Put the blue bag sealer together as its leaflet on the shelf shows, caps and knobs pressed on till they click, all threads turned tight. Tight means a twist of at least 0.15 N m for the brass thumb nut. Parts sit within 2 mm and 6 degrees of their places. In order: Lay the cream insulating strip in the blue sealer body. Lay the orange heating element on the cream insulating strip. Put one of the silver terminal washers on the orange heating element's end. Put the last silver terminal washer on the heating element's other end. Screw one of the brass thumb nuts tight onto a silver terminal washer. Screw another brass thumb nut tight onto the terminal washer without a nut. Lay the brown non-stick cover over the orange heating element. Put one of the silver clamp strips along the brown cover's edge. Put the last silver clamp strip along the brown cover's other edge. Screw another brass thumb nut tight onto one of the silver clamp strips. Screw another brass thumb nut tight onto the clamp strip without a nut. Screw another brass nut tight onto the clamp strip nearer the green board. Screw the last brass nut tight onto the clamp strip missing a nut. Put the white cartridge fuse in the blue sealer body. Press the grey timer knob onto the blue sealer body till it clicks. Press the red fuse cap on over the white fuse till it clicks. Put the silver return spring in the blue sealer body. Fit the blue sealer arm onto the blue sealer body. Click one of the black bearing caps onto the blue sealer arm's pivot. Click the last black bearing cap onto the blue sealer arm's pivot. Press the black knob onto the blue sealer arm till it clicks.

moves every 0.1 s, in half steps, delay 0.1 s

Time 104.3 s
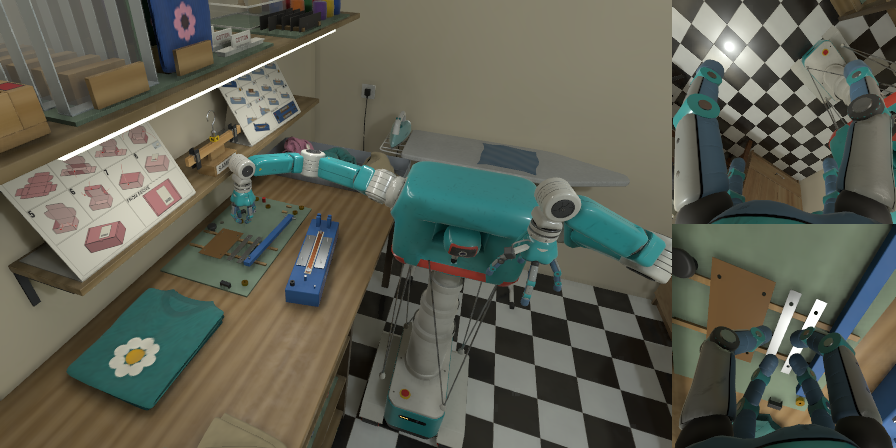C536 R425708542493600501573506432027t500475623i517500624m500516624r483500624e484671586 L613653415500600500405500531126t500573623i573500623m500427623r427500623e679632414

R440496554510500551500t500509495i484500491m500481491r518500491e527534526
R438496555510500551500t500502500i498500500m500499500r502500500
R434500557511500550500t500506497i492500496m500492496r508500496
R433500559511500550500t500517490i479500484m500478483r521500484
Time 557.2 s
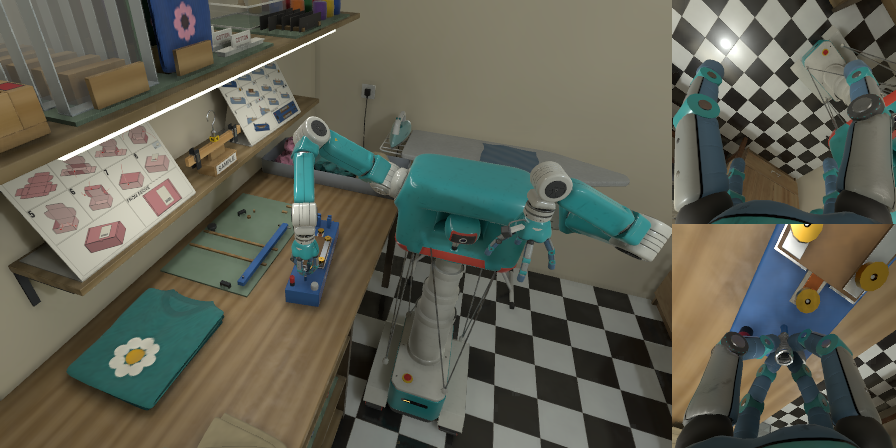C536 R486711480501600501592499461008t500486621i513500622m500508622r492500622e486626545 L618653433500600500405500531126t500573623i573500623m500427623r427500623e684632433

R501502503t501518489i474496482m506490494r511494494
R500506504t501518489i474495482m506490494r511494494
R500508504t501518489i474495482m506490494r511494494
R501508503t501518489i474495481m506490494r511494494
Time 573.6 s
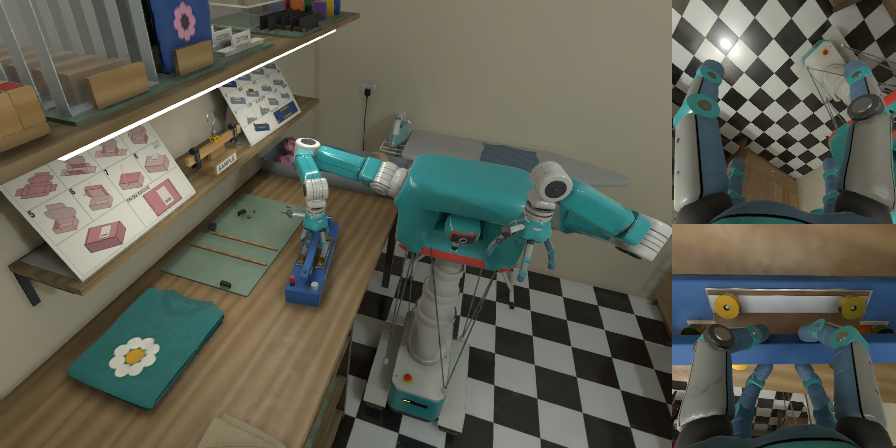C536 R491710515500600503580499561039t500472622i527500623m500525623r475500623e479660586 L618653434500600500405500531126t500573623i573500623m500427623r427500623e684632433

R501472503t500501500i502500500m500504500r497500500
R499470502t500500501i502500500m500504500r496500500
R500474500t500499500
R502480501t500498500
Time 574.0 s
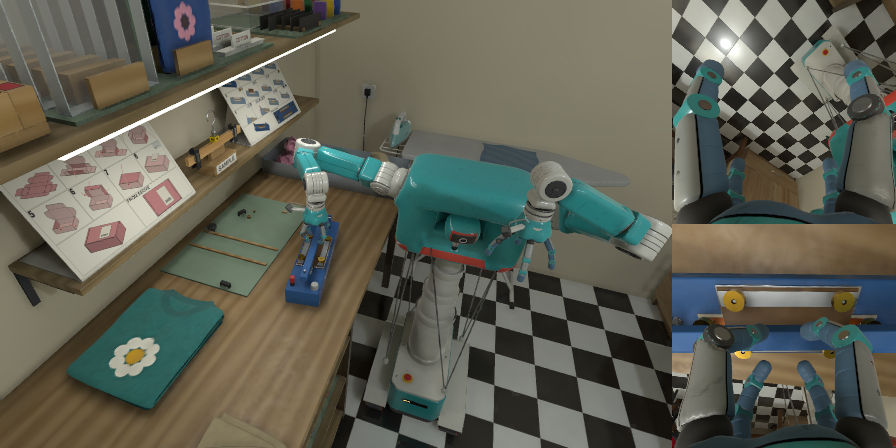C536 R491704516500600502580499561044t500472623i529500623m500529623r472500623e479660586 L618653434500600500405500531126t500573623i573500623m500427623r427500623e684632433

R502484501
hold
Rr499500500
hold
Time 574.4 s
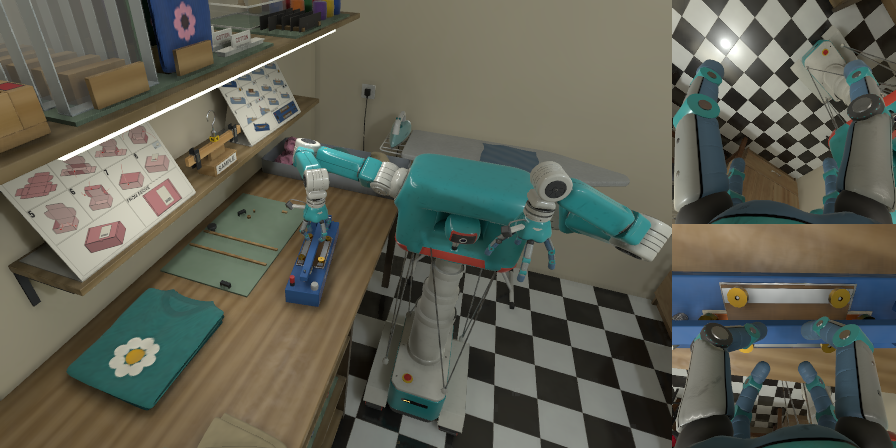C536 R492702516500600502580499561046t500470623i530500623m500530623r471500623e479660585 L618653434500600500405500531126t500573623i573500623m500427623r427500623e684632433

hold
Rt500497501i504500501m500502500r496500501
Rt500487504i516500503m500513503r483500503
Rt500473504i540500500m500528503r460500501
Rt500468501i551500492m500537500r449500492
Rt500472497i546500486m500531497r455500486
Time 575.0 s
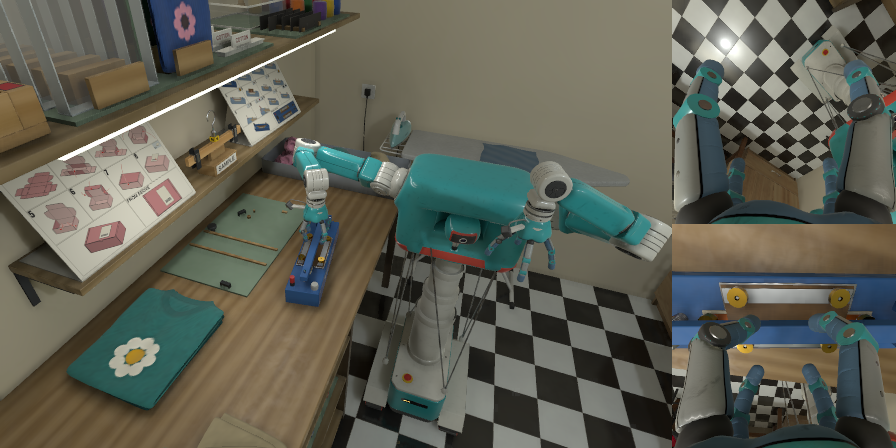C536 R492702516500600503580499561071t500457626i546500626m500542626r454500626e479660585 L618653434500600500405500531126t500573623i573500623m500427623r427500623e684632433

Rt500482496i531500485r470500484
hold
Rt500496499i508500494r491500493
Ri504500497
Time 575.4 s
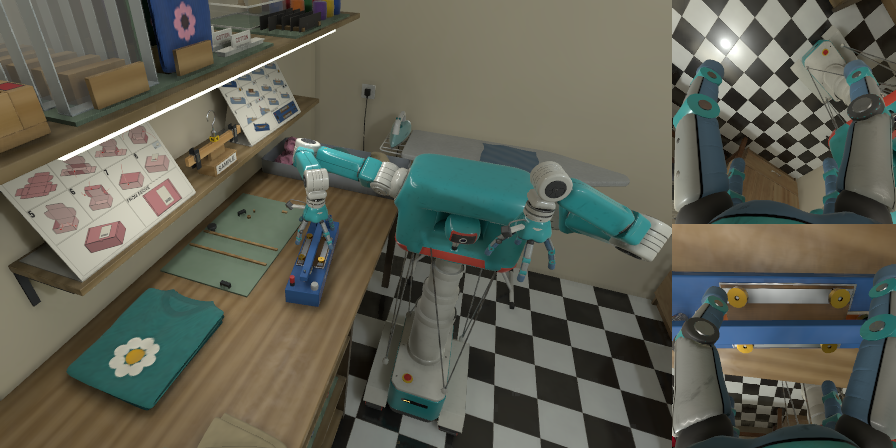C536 R492702516500600503580499561126t500429624i592500612m500571624r409500612e479660585 L618653434500600500405500531126t500573623i573500623m500427623r427500623e684632433

R490494510t500510500m500492500
R474486527t500513500m500488500
R455478544m500489500e516522536
R437470561t500508499m500490499e525518550
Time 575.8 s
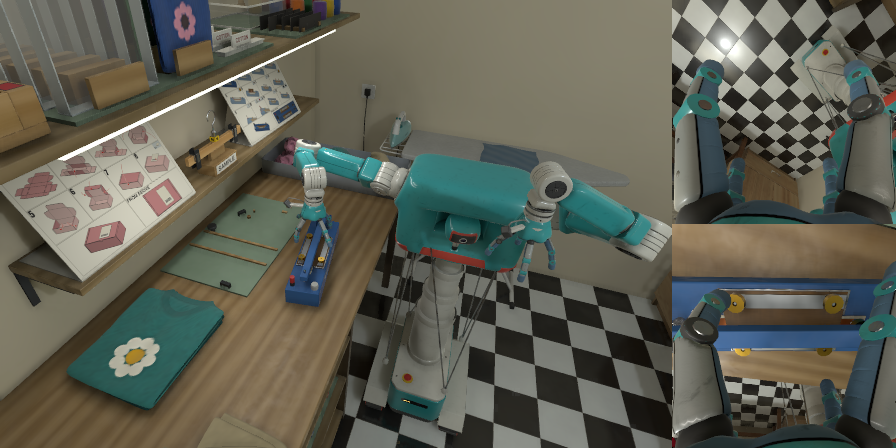C536 R489701518500600503580499561115t500436624i595500609m500565624r404500609e480663587 L618653433500600500405500531126t500573623i573500623m500427623r427500623e684632433

R425466570t500506500m500490500e528512552
R421464573t500506500m500489500e526510544
R423464574502500501500t500505500m500488500e521510532
R424466572t500506500m500489500e518504526
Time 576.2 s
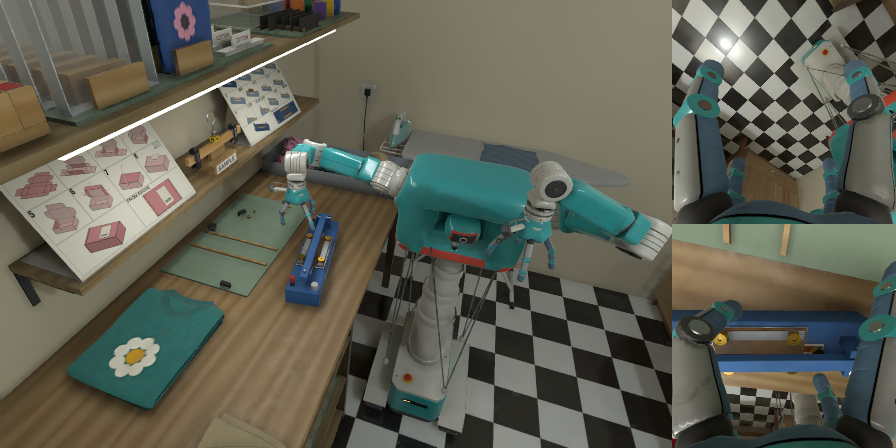C536 R473694532500600502579499561094t500445623i595500610m500553623r404500608e485666598 L618653434500600500405500531126t500573623i573500623m500427623r427500623e684632433

R424478572502498501500t500507500m500489500e517498523
R427498569502494501500t500508500m500488500e517500523
R431526567502490501500t500508500m500488500
R435552560502486501500t500507500m500495500
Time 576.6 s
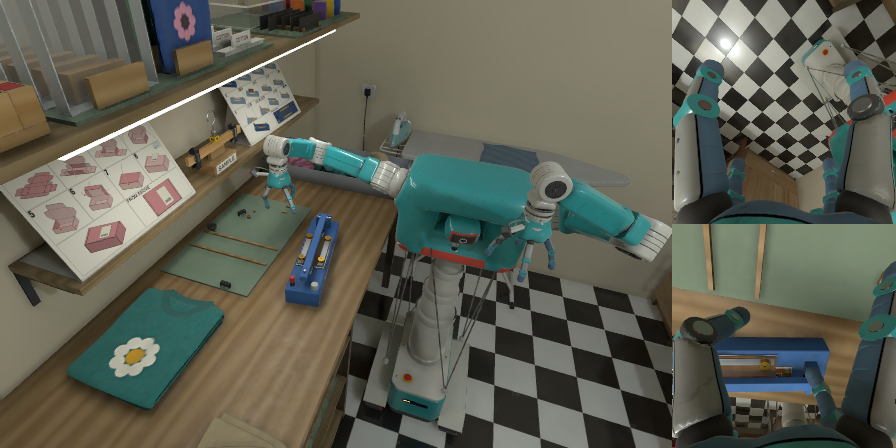C536 R456690547500600503578498562073t500453623i595500610m500540624r404500608e489667604 L618653434500600500405500531126t500573623i573500623m500427623r427500623e684633433

R439568557502484501500t500511500m500494500
R440572558501484503500t500512500
R439560560502488505500t500505499m500490498r500500501
R437540561504492514500t500518494i499500501m500472488r502500502
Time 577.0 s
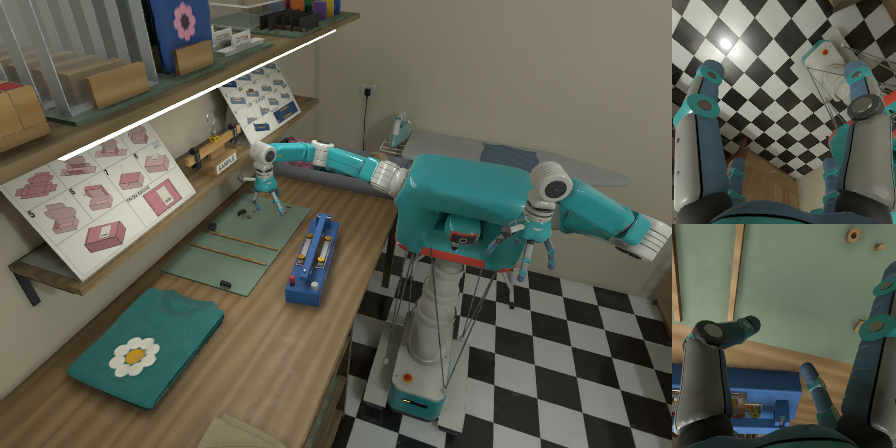C536 R442704560500600503571498570053t500465623i595500610m500532624r404500608e492671608 L618653434500600500405500531126t500573623i573500623m500427623r427500623e684632433

R440522558508494523500t500505499i501500499m500494498r500500501e512514511
R448508553510498531500t500500501m500508502e518518517
R451498548511500538500r499500499
R452496546513498539500i502500498e523522520
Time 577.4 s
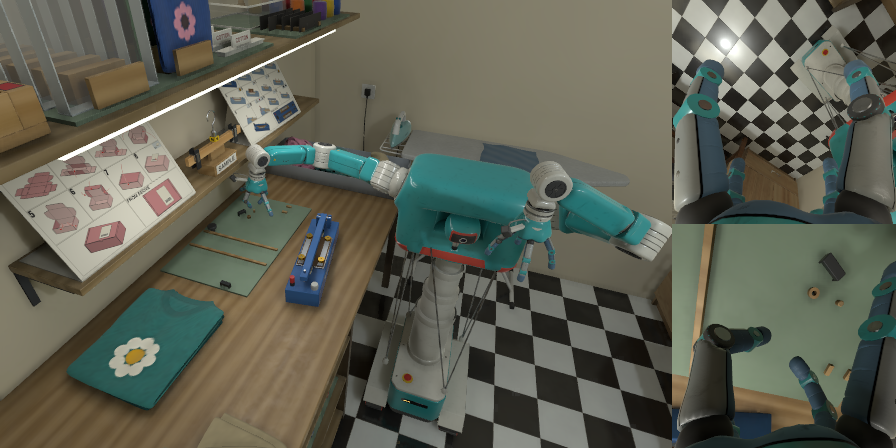C536 R429711573485599508568505573033t500473622i595500610m500520620r404500609e495674610 L618653434500600500405500531126t500573623i573500623m500427623r427500623e684632433

R452498546513498539500m500504501r498500498e520536513
R450500550513500539500e521540512
R450506550513500535500e521530512
R454514546510500528500e513526505
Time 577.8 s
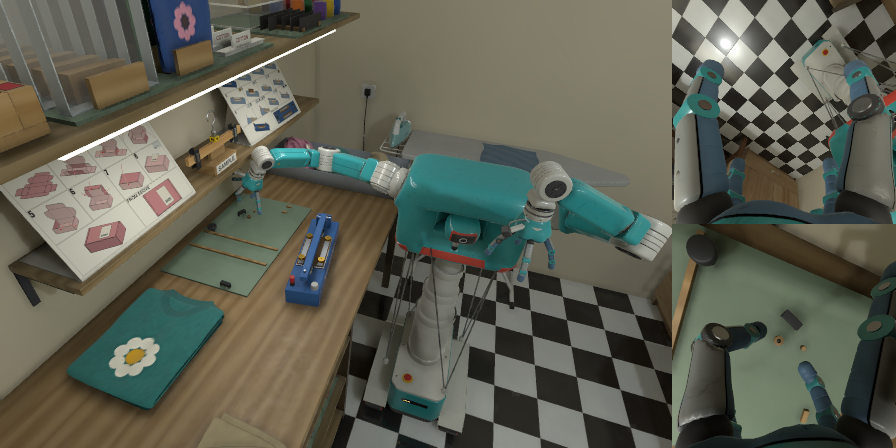C536 R417711583456589516564518575046t500470623i595500610m500530623r406500610e499680613 L618653434500600500405500531126t500573623i573500623m500427623r427500623e684632433

R467522534505500516500e510520503
R484528516501500503500
R495520504499500497500
R500508500
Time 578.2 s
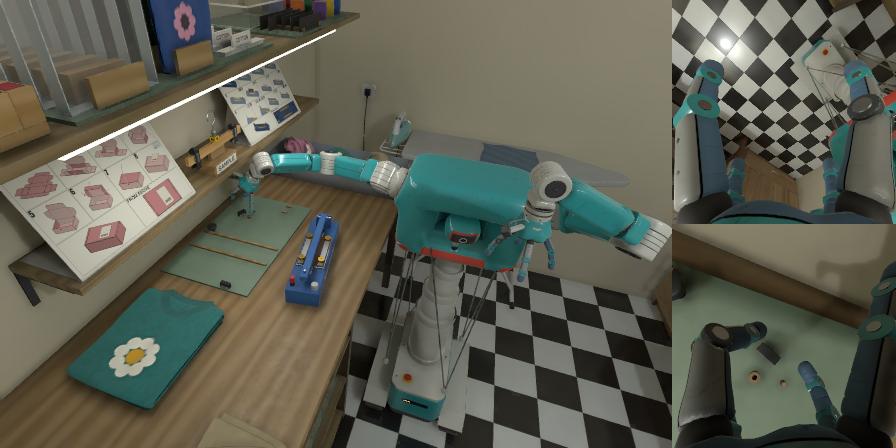C536 R409715591446582520561523576046t500470623i595500610m500530623r406500610e501685614 L618653434500600500405500531126t500573623i573500623m500427623r427500623e684632433

hold
hold
hold
R500498500499500502500
R501502498501500503500
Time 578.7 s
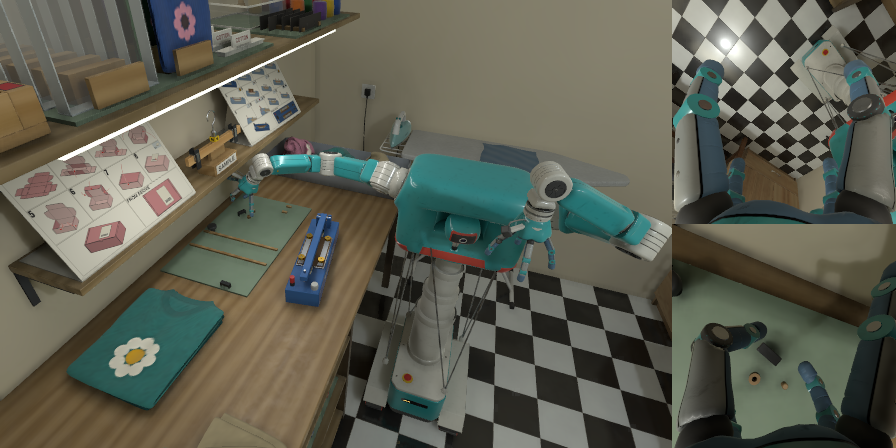C536 R409717590446582519562522576047t500470623i595500610m500530623r406500610e501685614 L618653434500600500405500531126t500573623i573500623m500427623r427500623e684632433

R504506497500500500500
R504510497498500495500
R504512497496502491500
R505512496496502491500
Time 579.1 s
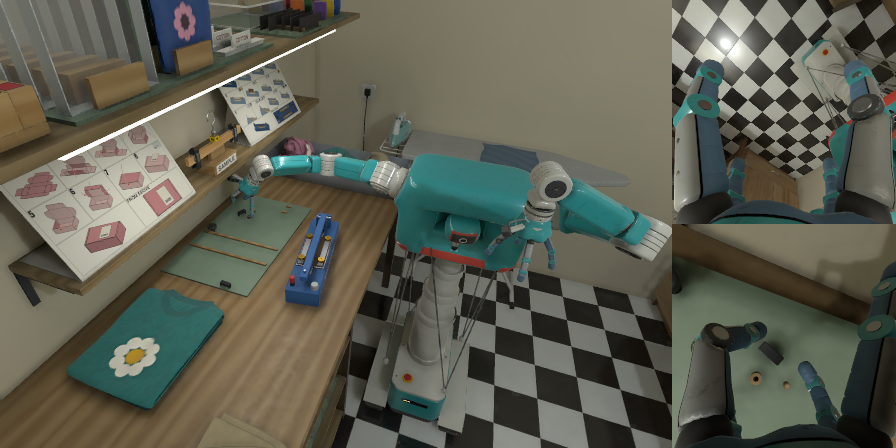C536 R409718590447583519562522575047t500470623i595500610m500530623r406500610e501686614 L618653434500600500405500531126t500573623i573500623m500427623r427500623e684632433

R505520496493500487500
R502526496493500480500
R500528500490502472500
R498526499489500466500
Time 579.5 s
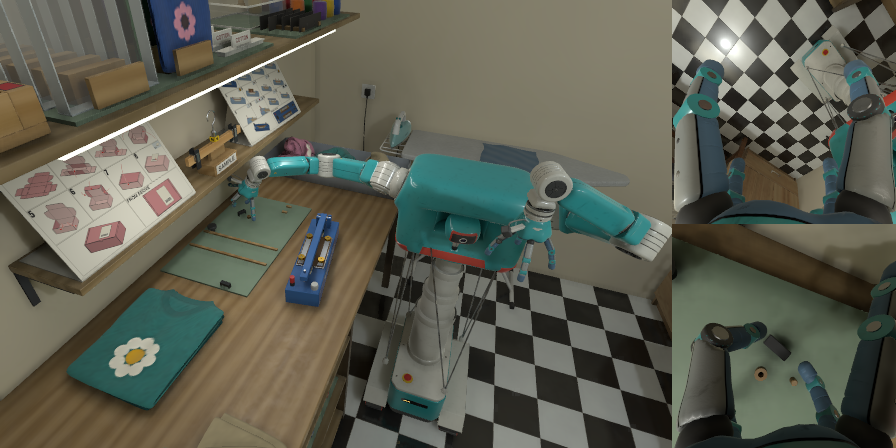C536 R410723589456589516565519574047t500470623i595500610m500530623r406500610e499686611 L618653434500600500405500531126t500573623i573500623m500427623r427500623e684632433

R499522502489500466500
R499514502490500469500
R499510502490500472500
R498506499492500477500
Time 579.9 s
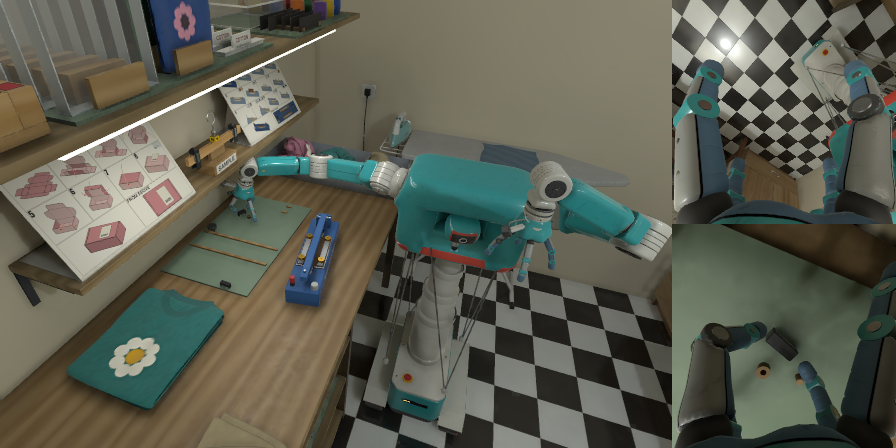C536 R410729589480598508568508573047t500470623i595500610m500530623r406500610e491683604 L618653434500600500405500531126t500573623i573500623m500427623r427500623e684632433

R500502500493500480500
R499502502495500481500
R499504502494500485500
R500504500496500491500
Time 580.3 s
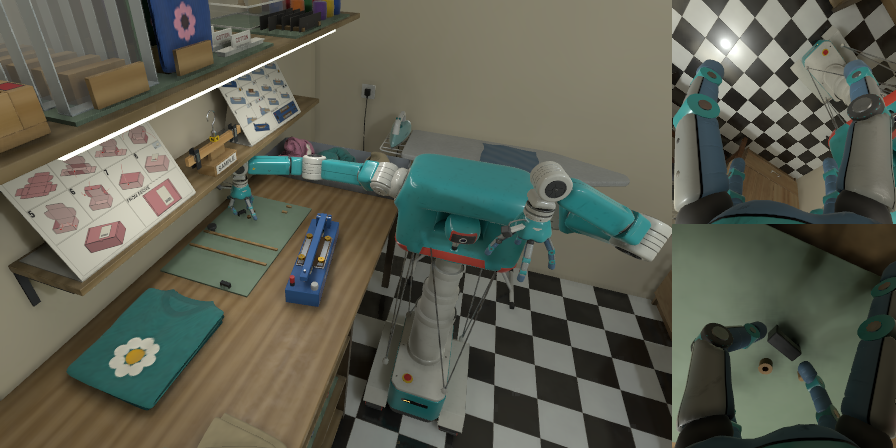C536 R411730589494600503569502573047t500470623i595500610m500530623r406500610e485680596 L618653434500600500405500531126t500573623i573500623m500427623r427500623e684632433

R502502501
hold
hold
hold
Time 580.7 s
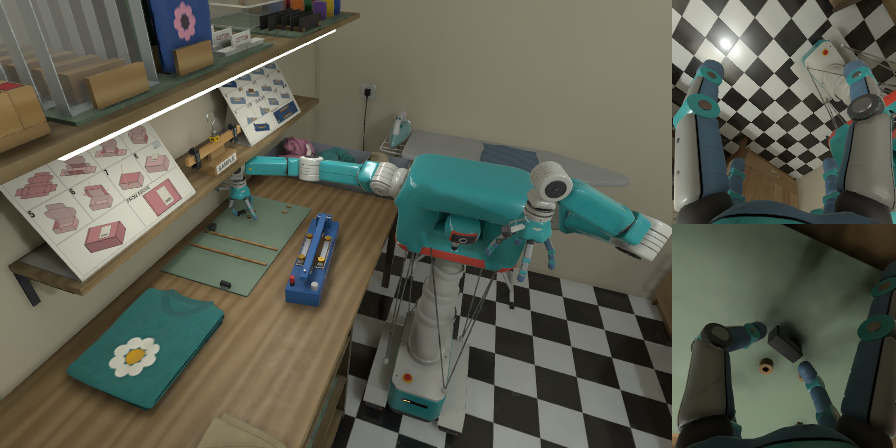C536 R411731589500600501569499573047t500470623i595500610m500530623r406500610e483680593 L618653434500600500405500531126t500573623i573500623m500427623r427500623e684632433

R498502504
R495506504t500504500m500496500r498500498
R496504503m500495500
Rt500505500m500495500
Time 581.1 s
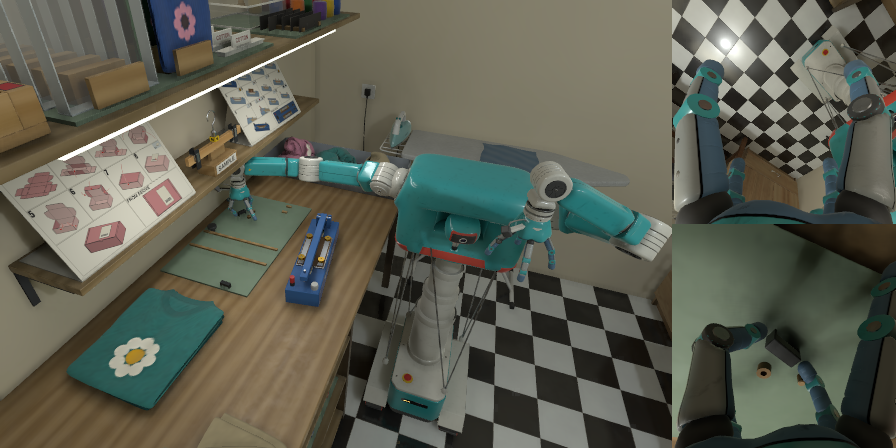C536 R410732589500600501569499573043t500472623i595500610m500528623r406500610e483680592 L618653434500600500405500531126t500573623i573500623m500427623r427500623e684632433

R502498501503500499500t500505500m500495500
Rt500504500m500495500
R500498500500500500500t500504500m500495500
Rm500499500
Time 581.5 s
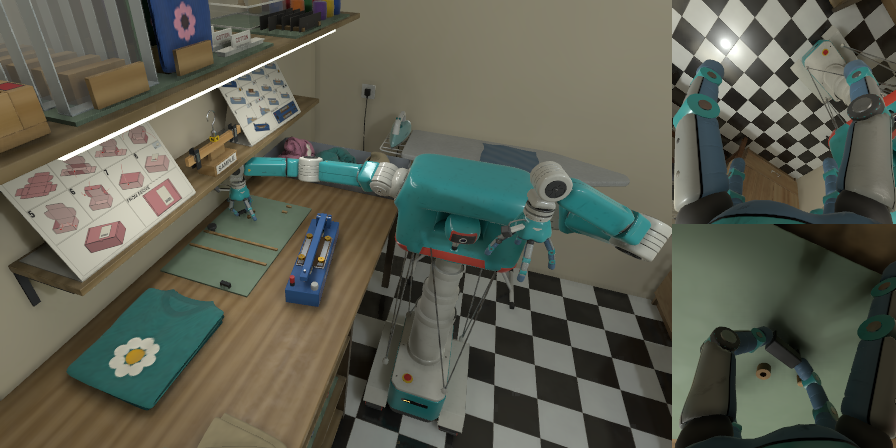C536 R410732589500600502569498573033t500477623i595500610m500523624r406500610e482680592 L618653434500600500405500531126t500573623i573500623m500427623r427500623e684632433

Rt500515493i500500499m500478489r499500499
Rt500529481i498500502m500460469r502500501
Rt500537469i496500504m500453450r504500503
Ri495500504m500454452r505500504
Rt500535471i495500504m500453453r504500503
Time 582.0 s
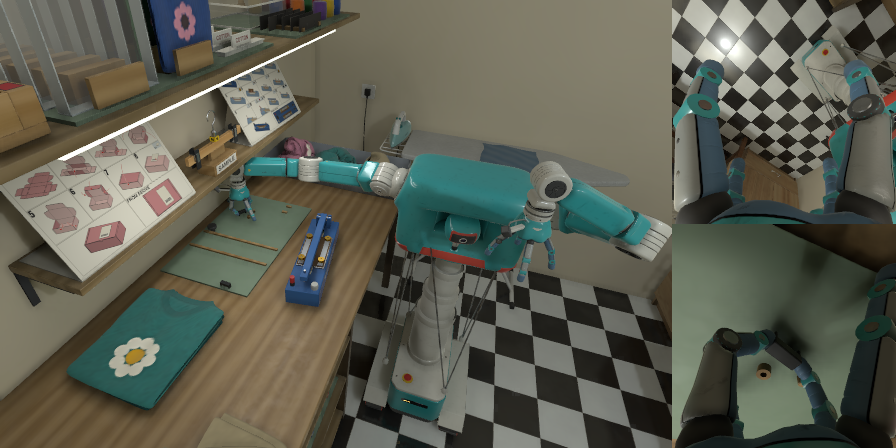C536 R410732589500600502569499573027t500480622i591500613m500521622r411500615e482680592 L618653434500600500405500531126t500573623i573500623m500427623r427500623e684632433

Ri495500503r502500502
Rt500534472r502500501
hold
R500496500i495500503r501500501
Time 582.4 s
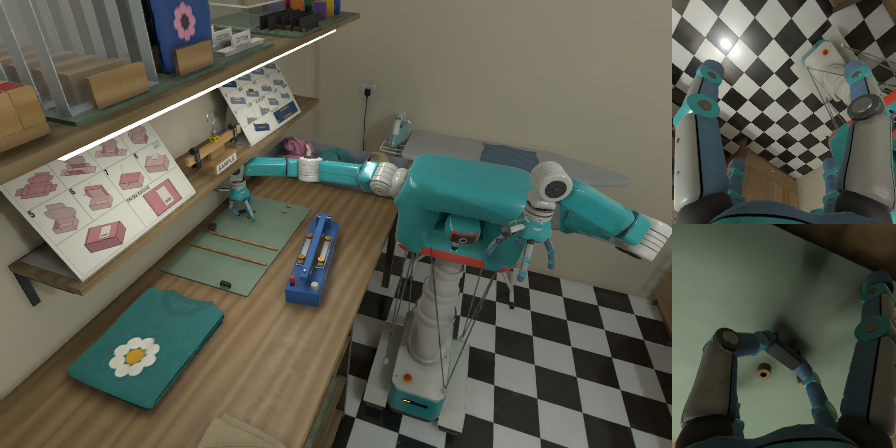C536 R410732589500600502569499573027t500481621i585500617m500521622r415500617e482680592 L618653434500600500405500531126t500573623i573500623m500427623r427500623e684632433

R502490501502500505500i494500503r504500502
R503482499505500512500
R508482498508500523500i495500502m500453452r502500501
R512484491509500533500i495500502r503500501e551526565
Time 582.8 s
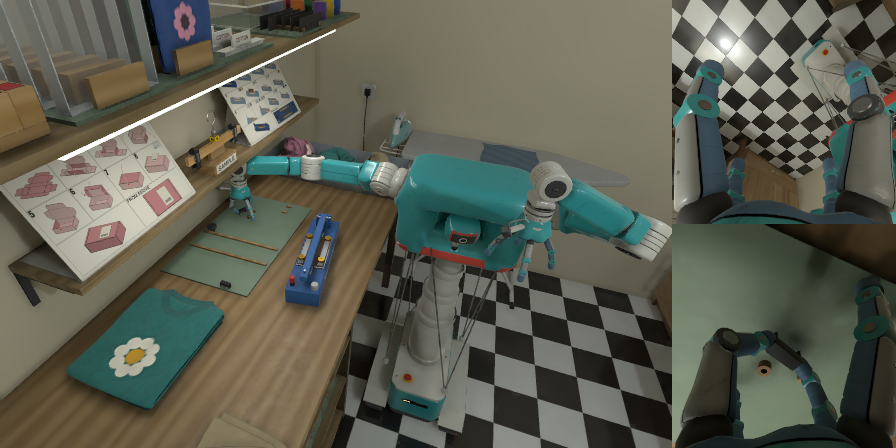C536 R410730589494600504569501573027t500481621i579500620m500521622r419500619e484680595 L618653434500600500405500531126t500573623i573500623m500427623r427500623e684632433

R519482486511500538500
R526474478511500538500r503500502
R536460463509500530500r504500502
R544446449505498516500
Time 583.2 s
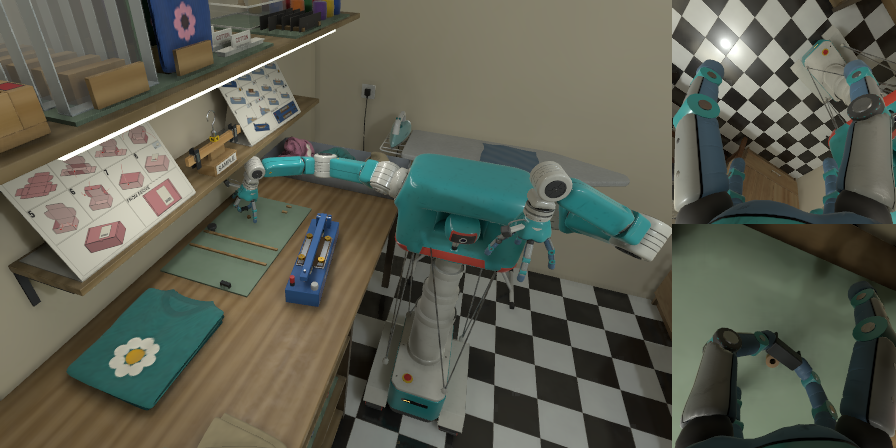C536 R415726585467594512567514573027t500481621i575500621m500521622r421500621e496685609 L618653434500600500405500531126t500573623i573500623m500427623r427500623e684632433

R544440445498498499500r501500500
R542442445494500483500r501500500
R538444448493500476500
R536446451491500475500
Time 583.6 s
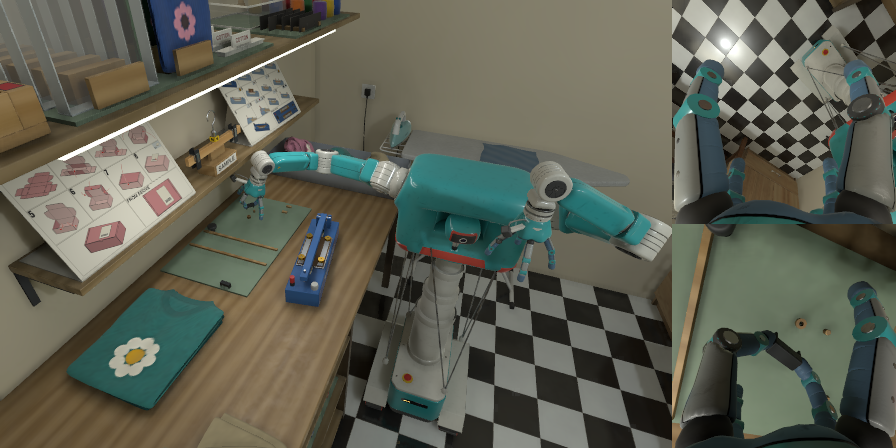C536 R425713573471595511567512573027t500481621i575500622m500521622r424500622e497681611 L618653434500600500405500531126t500573623i573500623m500427623r427500623e684632433

R538446452491500479500
R538444452494500485500e478468481
R536450456500500500500e491464495
R534460464504500514500e499476502
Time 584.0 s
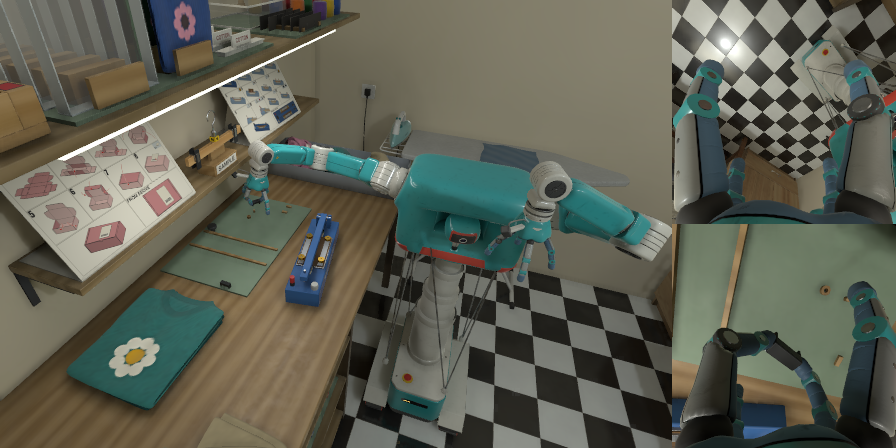C536 R433702563483598507568507573027t500481621i575500622m500521622r425500622e492675607 L618653434500600500405500531126t500573623i573500623m500427623r427500623e684632433

R523476479506500522500
R514480487509498530500
R514474487508498532500
R514480492506498526500
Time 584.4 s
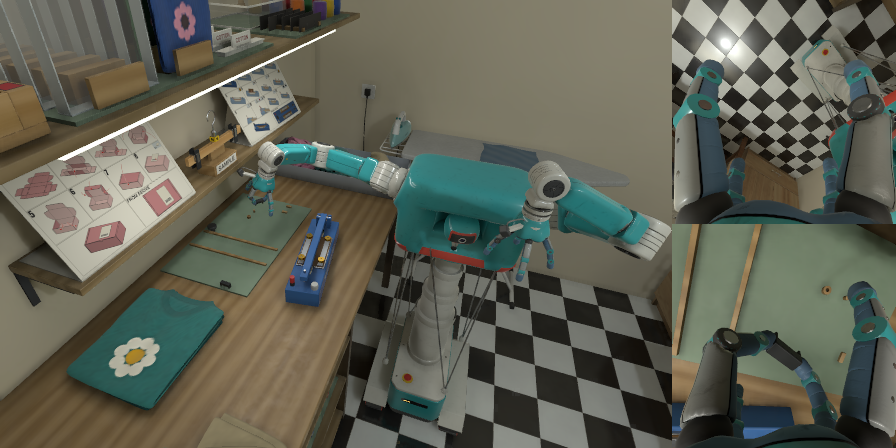C536 R437698559468594512567513573027t500481621i575500622m500521622r425500622e493672608 L618653434500600500405500531126t500573623i573500623m500427623r427500623e684632433

R506494494
R506492494500500500500
hold
R503496499499500497500
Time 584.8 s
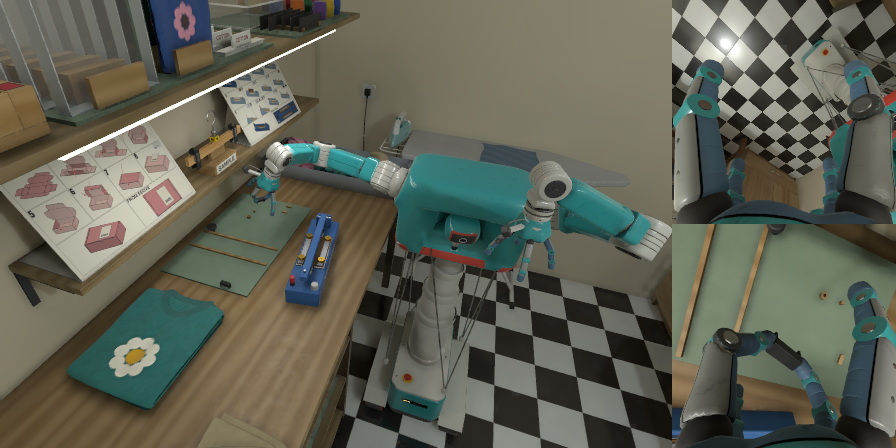C536 R439696557462592513566517574027t500481621i575500622m500521622r425500622e494672609 L618653434500600500405500531126t500573623i573500623m500427623r427500623e684632433

R499500502
hold
R504498497
R513500484500494496500
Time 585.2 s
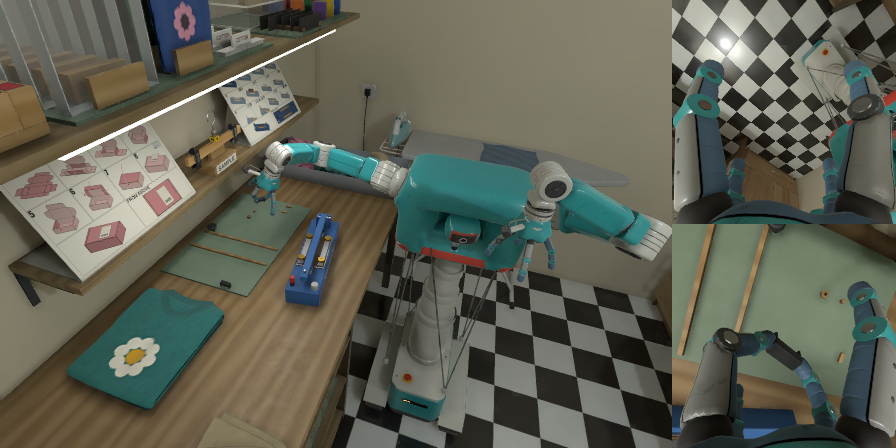C536 R439696557463592513566516574027t500481621i575500622m500521622r425500622e493672609 L618653434500600500405500531126t500573623i573500623m500427623r427500623e684632433

R526500469501488489500
R542500448502482483500
R556502432503476481500
R561504426502472480500
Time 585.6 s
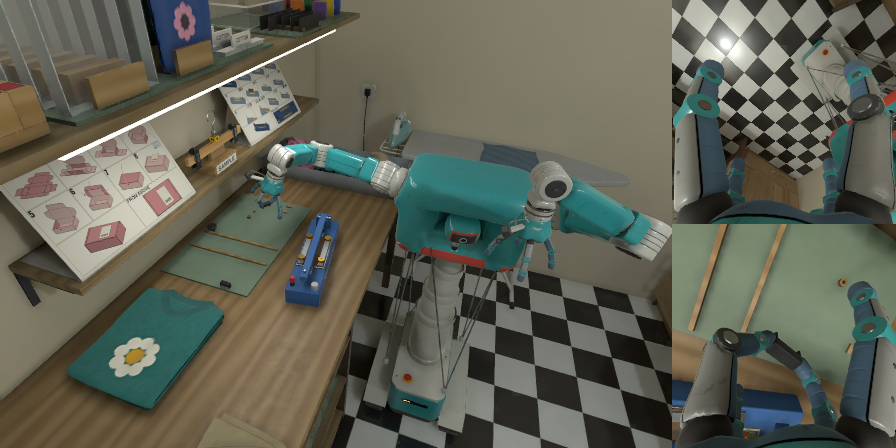C536 R445696550469594511560511579027t500481621i575500622m500521622r425500622e491671606 L618653434500600500405500531126t500573623i573500623m500427623r427500623e684632433

R564504426501470478500
R564504426501472478500
R564502426498472478500e475472459
R563502427495470479500e479464459
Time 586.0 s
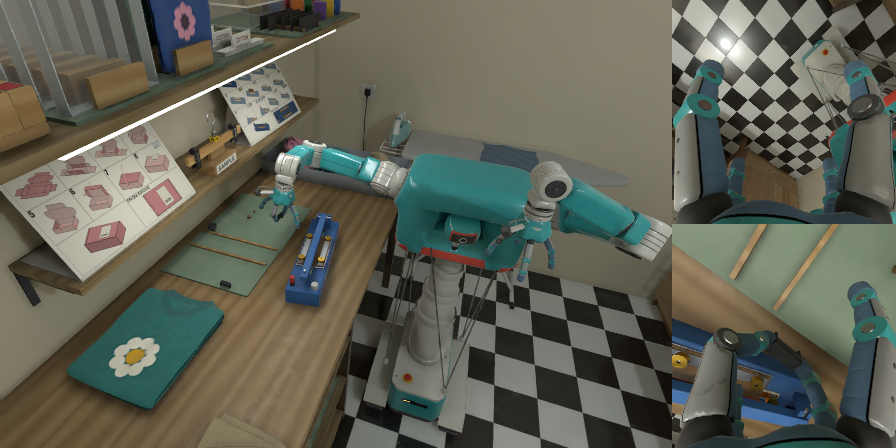C536 R461698531483598507540500592027t500481621i575500622m500521622r425500622e485666597 L618653434500600500405500531126t500573623i573500623m500427623r427500623e684632433

R560504428495472481500e480466457
R554504436495476484500
R545500447496478486500
R533500466497484489500
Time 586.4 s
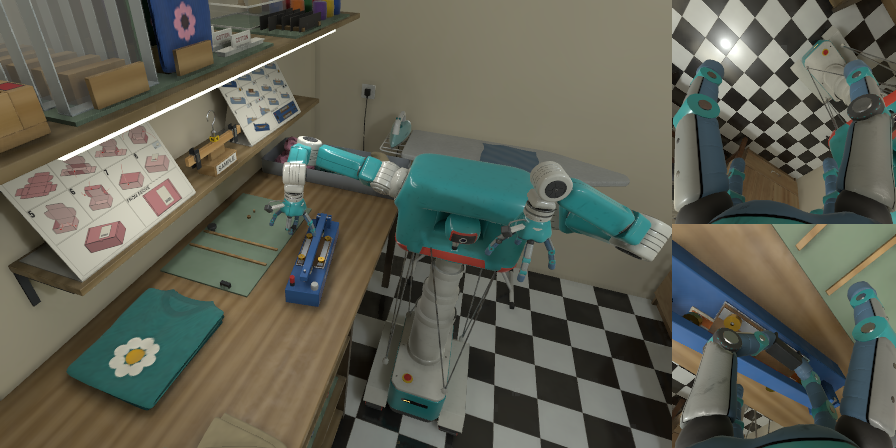C536 R474699517496600503521498598027t500481621i575500622m500521622r425500622e480659588 L618653433500600500405500531126t500573623i573500623m500427623r427500623e684632433

R521500479497492494500
R510498490497496496500
hold
hold
